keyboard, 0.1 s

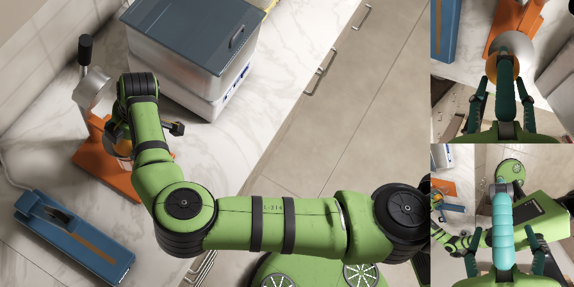R 445 522 427, 0 100 0, 98 0 22, 102. L -125 988 436, -17 99 2, -32 -7 94, 67. Camera 1184, 6 91 40, 100 -7 0

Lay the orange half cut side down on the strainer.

L> a4 f3 w6 x9
